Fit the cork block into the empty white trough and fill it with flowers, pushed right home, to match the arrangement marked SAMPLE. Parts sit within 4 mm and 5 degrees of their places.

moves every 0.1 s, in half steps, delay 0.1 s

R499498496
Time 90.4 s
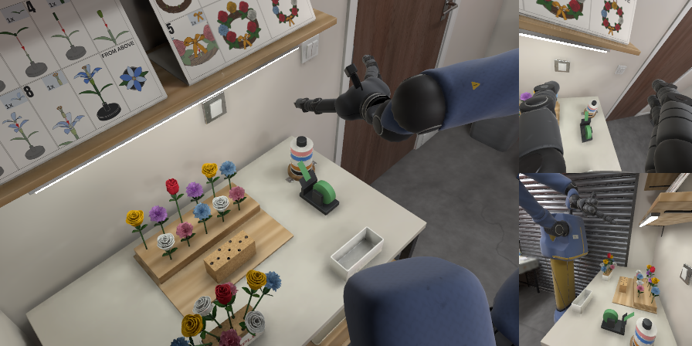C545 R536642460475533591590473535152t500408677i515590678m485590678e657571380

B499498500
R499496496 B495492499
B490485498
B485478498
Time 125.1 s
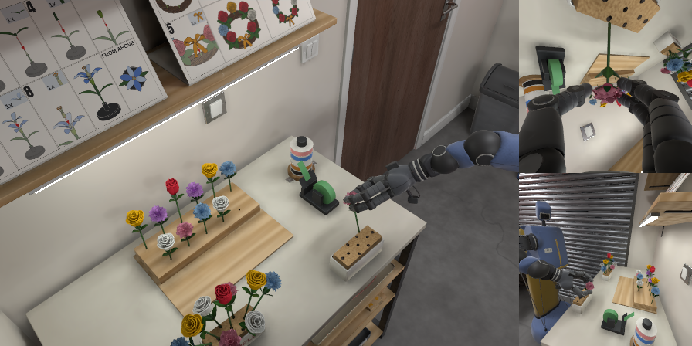C545 R555738456417556503470460414042t500466676i515529677m485533678e730688416

R499504496499502508500
R501504496501504506500
R501508494
R502512490500500502500
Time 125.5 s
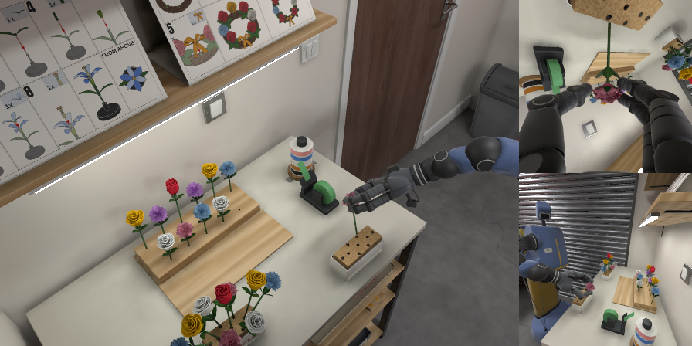C545 R555740456415552505470458414042t500466676i515529677m485533678e731690415

R502512488
R502514488
R503518486
R503520486
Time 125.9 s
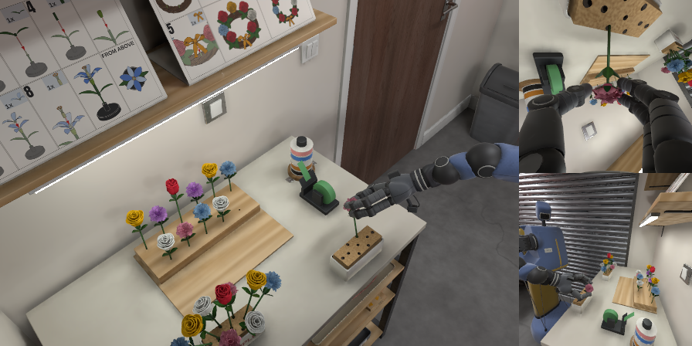C545 R556744454414552504470457414042t500466676i515529677m485533678e733693414

R500516488
R500510490
R499508492
R501506492t500511497i500497499m500488497
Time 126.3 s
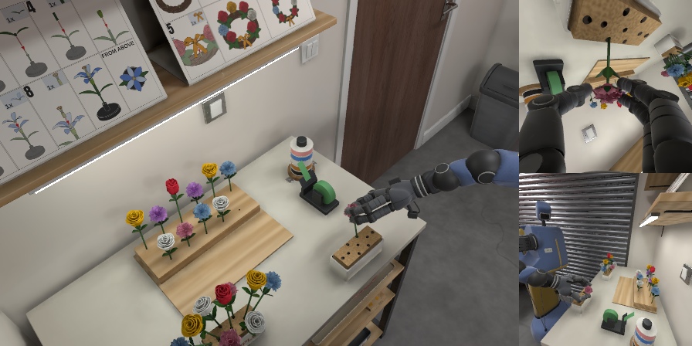C545 R556747452414551504470457415042t500466676i515529677m485533678e733694413

hold
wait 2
Rt500505499i500498500m500494499
R501498496t500499500i500499500m500499500
Rt500498500i500502500m500501500
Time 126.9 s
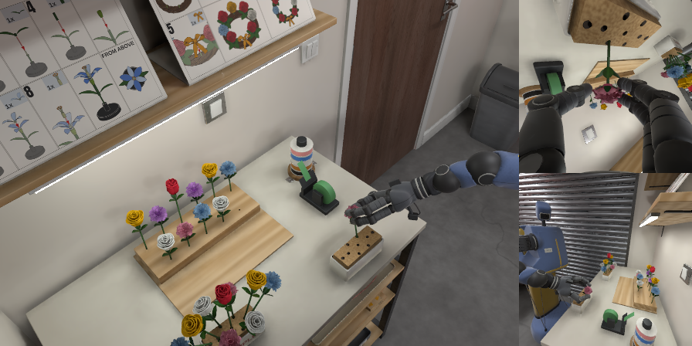C545 R556748452414551504470457415043t500466676i515529677m485533678e734694413

R503496496t500497500i500503500m500503500
R513488496t500497500i500505500m500504500
R525478496t500494500i500510500m500507500
R523474496m500505500
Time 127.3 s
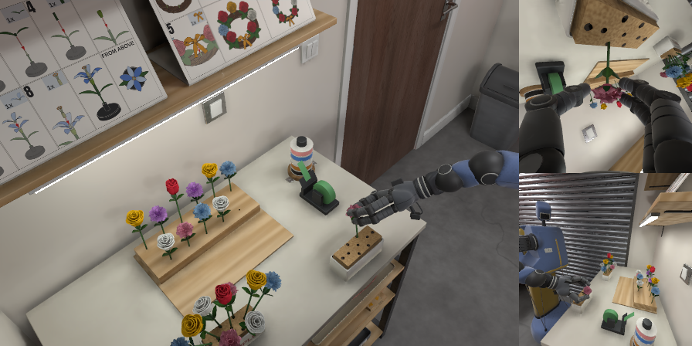C545 R559747452414552504470457415050t500462676i515533678m485537678e735694412

R509474498500500498500t500497500
R481470503503498496500e485484514
R454462508503496494500t500498501i500503501m500502500e461476534
R429456509504496491500e434470551
